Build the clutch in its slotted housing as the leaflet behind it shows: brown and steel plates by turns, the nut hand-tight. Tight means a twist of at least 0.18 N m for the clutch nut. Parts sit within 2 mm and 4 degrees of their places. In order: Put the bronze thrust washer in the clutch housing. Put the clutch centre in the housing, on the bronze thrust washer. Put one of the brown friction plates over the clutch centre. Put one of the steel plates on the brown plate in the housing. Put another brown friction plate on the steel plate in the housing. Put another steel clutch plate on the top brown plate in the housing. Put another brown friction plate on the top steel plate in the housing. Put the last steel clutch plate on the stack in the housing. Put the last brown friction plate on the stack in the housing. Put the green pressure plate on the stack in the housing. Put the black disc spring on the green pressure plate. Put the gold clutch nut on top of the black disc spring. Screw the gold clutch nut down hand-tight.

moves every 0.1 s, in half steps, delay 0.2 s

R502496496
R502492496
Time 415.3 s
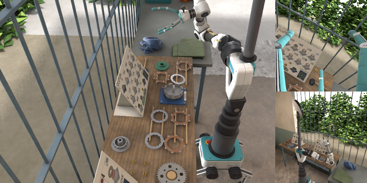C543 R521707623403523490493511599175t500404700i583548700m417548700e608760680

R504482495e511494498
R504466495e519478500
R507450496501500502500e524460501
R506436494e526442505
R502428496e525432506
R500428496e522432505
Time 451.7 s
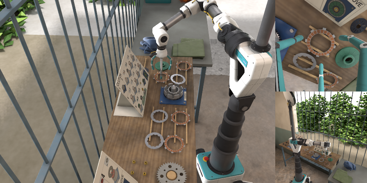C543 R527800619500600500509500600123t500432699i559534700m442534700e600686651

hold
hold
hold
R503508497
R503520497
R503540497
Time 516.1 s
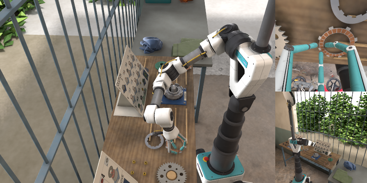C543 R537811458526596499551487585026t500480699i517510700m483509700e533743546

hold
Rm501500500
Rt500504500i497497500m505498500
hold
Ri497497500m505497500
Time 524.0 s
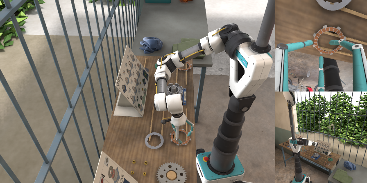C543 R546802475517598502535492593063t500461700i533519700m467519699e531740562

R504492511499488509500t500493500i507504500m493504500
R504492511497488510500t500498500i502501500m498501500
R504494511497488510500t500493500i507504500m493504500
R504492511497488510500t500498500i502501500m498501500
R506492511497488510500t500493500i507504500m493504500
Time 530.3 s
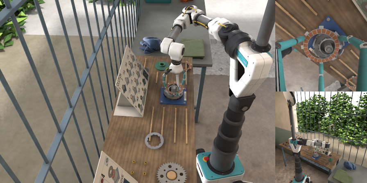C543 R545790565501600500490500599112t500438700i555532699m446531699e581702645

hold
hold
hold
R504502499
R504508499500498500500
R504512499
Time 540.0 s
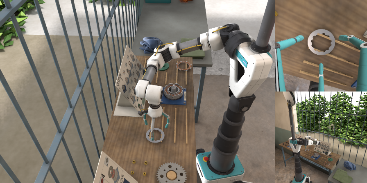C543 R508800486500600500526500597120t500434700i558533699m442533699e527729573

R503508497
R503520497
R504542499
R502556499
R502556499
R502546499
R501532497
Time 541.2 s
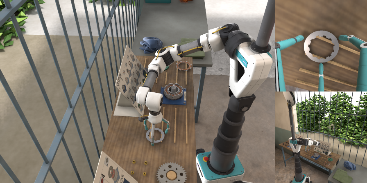C543 R508812486500600500526500597120t500434700i558533699m442533699e529734572

Rt500508500i492496500m507495500
Rt500512500i489494500m511494500
R501500497t500502500i496498500m504498500
Rt500501500i497498500m503498500
hold
hold
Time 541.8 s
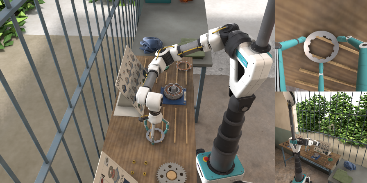C543 R508812486500600500526500596106t500440700i552530699m448530699e529734572

R502490499
R503480503
R508470516
R517462534m503499500
R530458564500504500500
R542454589500506500500
R549454610500508500500
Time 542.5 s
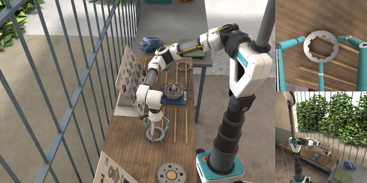C543 R510808489500600500526500596106t500440700i552530699m449529699e530732578

R555454620500508500500
R557456624501508497500i497499500
R558458626501508497500
R557458626501508497500
R557458626502508499500
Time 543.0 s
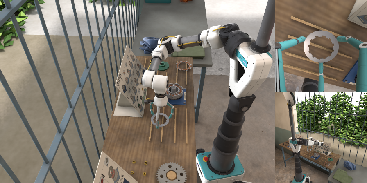C543 R519799512500600499531501595106t500440700i552530699m449529699e537727602

R557458626502510499500
R557460626502510499500
R557462626502510499500
R557464626502508499500
R556470622502508499500
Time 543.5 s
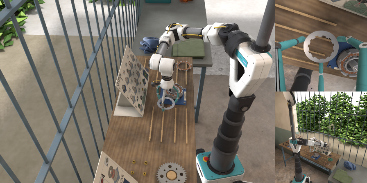C543 R530792538500600500537501593106t500440700i551530699m449529699e554717626

R553478615
R549498603499506498500
R542518589499506498500
R531528567
R521526545502504499500
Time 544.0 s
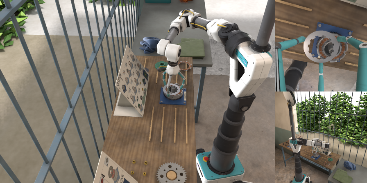C543 R541788562500600500542500591106t500440700i551530699m449529699e577705644

R513516523
hold
hold
hold
R503504497
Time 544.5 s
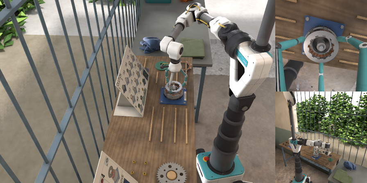C543 R544792570500600500544500590106t500440700i551530699m449529699e583702646

R501508497m502499501
R501514497
R501514497
R503514497
R503512497
Ri498500501
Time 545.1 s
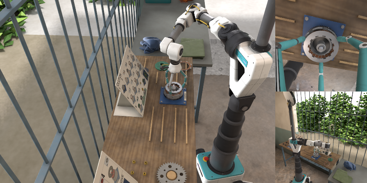C543 R544795570500600500544500590106t500440700i551530699m448530700e583703646

hold
hold
Ri497499500
Ri497498500
hold
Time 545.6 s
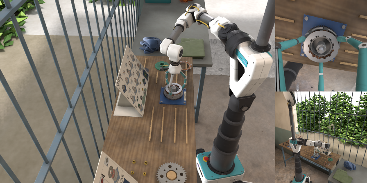C543 R544796569501600500544500590106t500440700i552530700m448529700e583703646

Rt500501500i499499500m501499500
Rt500501500i500501500m500501500
Rt500499500i501501500m499501500
Rt500498500i502501500m498501500
Rt500497500i502501500m497501500
Rt500496500i503502500m496502500
Rt500491500i506503500m492505500
Rt500491500m492505500
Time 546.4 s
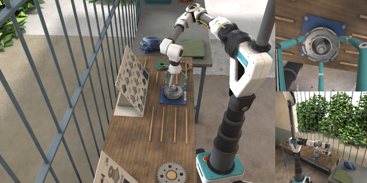C543 R544796569500600500544500590112t500438700i554532700m446531700e583703646

Rt500494500m496502500
R501498497t500500499
Rt500502500m501499500
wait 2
R502488499
R506474504
R510456520500498500500
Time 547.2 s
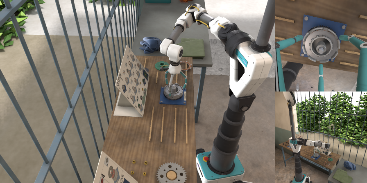C543 R544796569500600500544500590124t500431700i559534700m440534700e583703646

R517444539500494500500
R521444556500490500500
R526450563500488500500
R526466563500490500500
R523478557500492500500
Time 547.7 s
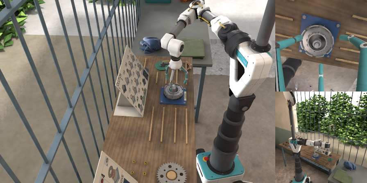C543 R546788576500600500541500591124t500431700i559534700m440534700e593694649

R523490557500492500500
R524498559500492500500e579452507
R526506569
R529512577500494500500
R535520594500488500500
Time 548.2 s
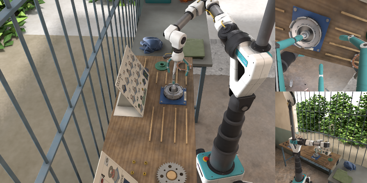C543 R550785589500600500535500594124t500431700i559534700m440534700e608684651

R541526611500482500500
R545528622501480502500e596438483
R547530627501480502500
R548530629501480502500
R548530629502480499500
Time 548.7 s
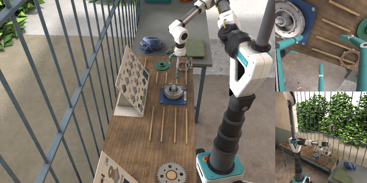C543 R557789609500600500526500597124t500431700i559534700m440534700e626672649

R549530631502482499500e552478485
R547530627502482499500
R542528619500484500500
R538526603500484500500
R527518579501488502500
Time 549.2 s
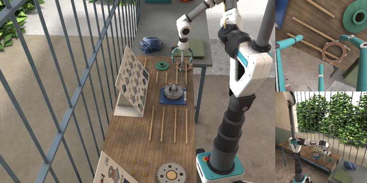C543 R567796636500600500513500599124t500431700i559534700m440534700e636667646

R520512552
R512504527503496501500
R505500509502498499500
hold
R499498498
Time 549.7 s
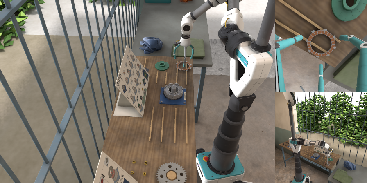C543 R572800649500600500507500600124t500431700i559534700m440534700e639667645

hold
hold
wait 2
R496498495
hold
hold
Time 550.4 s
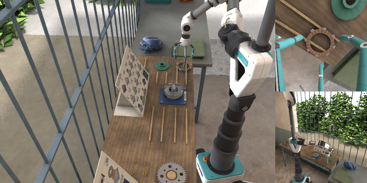C543 R572800649500600500506500600124t500431700i559534700m440534700e639667645

hold
hold
R501506497
R501520497
R501540497
R499554498e470534516
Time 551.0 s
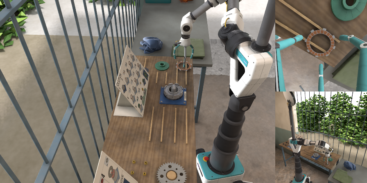C543 R571801649500600500506500600124t500431700i559534700m440534700e638667646

R501554497e471536515
R499546498
R501532497
R500522496
R500512496
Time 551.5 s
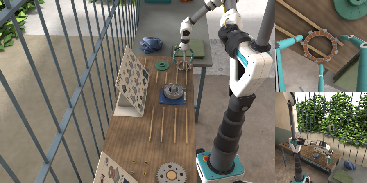C543 R571811649500600500506500600124t500431700i559534700m440534700e633672648

hold
hold
hold
Rt500503500i499499500m502499500
Rt500508500i494496500m507497500
Rt500512500i490494500m510495500
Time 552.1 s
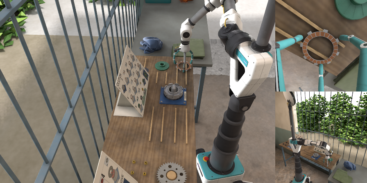C543 R571812649500600500506500600124t500432700i559534700m440534700e632673648

Rt500505500i490494500m510494500
Ri499500500m504497500
Rt500501500i499499500m501499500
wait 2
R499490498
R499480496
R496464489
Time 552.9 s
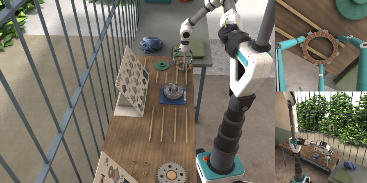C543 R571812649500600500506500600111t500439699i555532699m445531699e632673648

R492452473500502500500
R483446442500506500500
R472446412500510500500e497492499
R461448389500514500500
R453450374500516500500
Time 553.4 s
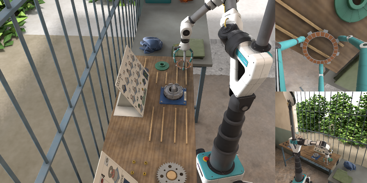C543 R570805645500600500508500600112t500440699i555531699m445532699e634669647

R453450368500516500500
R452452366500516500500
R454452366500516500500e445536514
R454452366497516499500e437546515
R454452366498518501500e428552514
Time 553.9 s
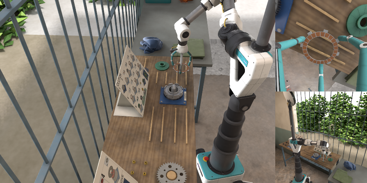C543 R561795620500600500518500598112t500440699i555531699m445532699e626672649

R453452368500518500500e415562512
R456458371500516500500
R458464377500514500500
R463482390500510500500
R467500401500508500500
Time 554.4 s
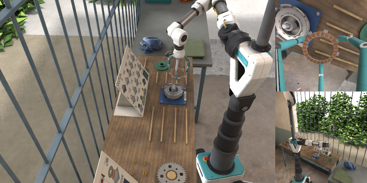C543 R551787594500600500530500596112t500440699i555531699m445532699e609685651

R468522409500510500500
R472536414498512501500
R478538429498510501500
R487530447500508500500
R493518470500504500500
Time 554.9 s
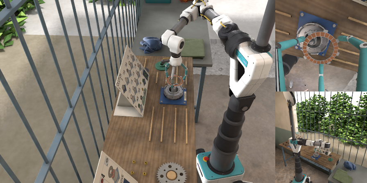C543 R544789575500600500537500593112t500440699i555531699m445532699e587698648

R499508485
hold
hold
Ri498498500
hold
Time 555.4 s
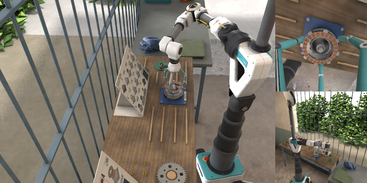C543 R543792570500600500539500592112t500440699i555531699m445532699e583702646

hold
Ri498499500
R504496499
hold
hold
R504498499
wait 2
R504502499
R502508499
R502512499
R501514497
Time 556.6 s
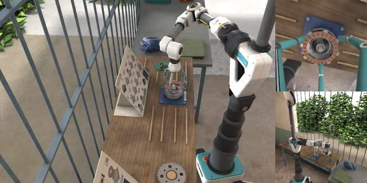C543 R543793570500600500539500592111t500440699i555531699m445532699e584702646

R501514497
R503512497
hold
hold
hold
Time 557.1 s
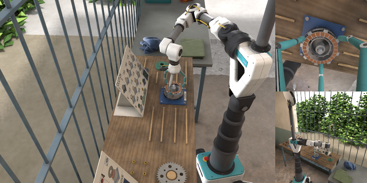C543 R543796570500600500539500592111t500440699i555531699m445532699e583703646

hold
Rt500501500i499500500
Rt500499500i500500501m500499500
Ri501500500m499501500
Rt500498500i501501500m498501500
Rt500498500i502501500m497502500
Rt500497500i503502500m497502500
Rt500492500i506503500m494503500
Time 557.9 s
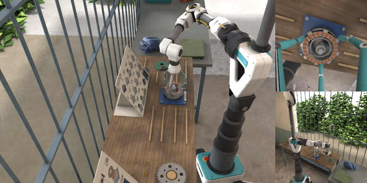C543 R543796570500600500539500592114t500438699i556532699m444532699e583703646

Ri504503500m497502500
hold
hold
hold
hold
R501488502
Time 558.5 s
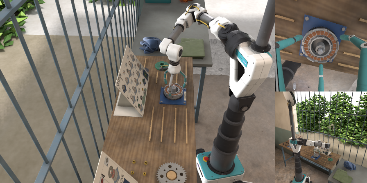C543 R543796570500600500539500592128t500430699i561535700m439535699e583703646

R500478506t500502500i498499500m502499500
R497472527t500504500i495497500m505497500
R495472549t500513501i485491501m516491501
R493482577t500504500i498498500m503498500
R490492600t500507500i493496500m508496500
R487500614t500500499i501501499m498501499
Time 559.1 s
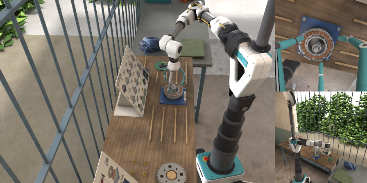C543 R542792577500600500539500592105t500439700i551529700m450529700e589698648

R485504621t500502500m502499500
R484504617t500501500i499500500m501499500
R486504612t500508500i490494500m511494500
R487506609t500502500i498499500m502499500e553472504
R487506609t500505500i496497500m504498500e546478502
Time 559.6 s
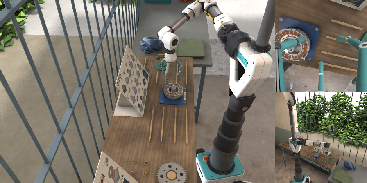C543 R539793600500600499539500592099t500443700i549528700m453527699e603687651

R485508610t500505500i497498500m502499500e539482502
R486508612t500508500m504497500
R485508614t500505500i496498500m504497500
R487510614t500505500i496498500m504497500
R485510614t500505500i496497500m504498500
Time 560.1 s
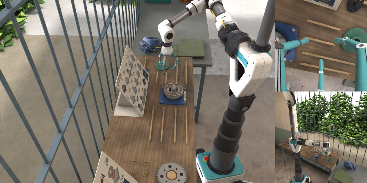C543 R535795623500600499539500592084t500452700i542524700m459524700e610683651

R487510614t500505500i494496500m504498500
R487508609t500505500m504498500
R488508600t500505500i495498500m504498500
R491506578t500505500i495498500m504498500
R493504556t500504499i495497499m505497499
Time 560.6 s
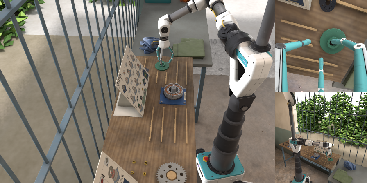C543 R532797645500600499539501592069t500459700i535520700m465520700e611682651

Rt500515497i481489496m519489496
R500498513t500503500i496498500m504498500
Rt500497501i504502501m497502501
hold
hold
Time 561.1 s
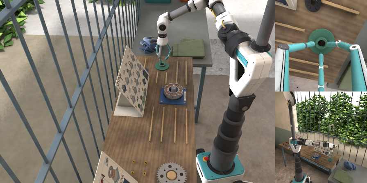C543 R531798653500600499539500592050t500467699i526515699m473516699e611683651

hold
R501506497
R501516497
R501534497
R501546497
R501548497
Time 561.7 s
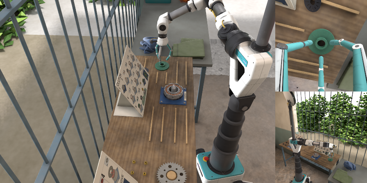C543 R531800653500600500539500592060t500463699i531518699m469518699e610683651

R501540497
R501528497
R501518497
R501510497
hold
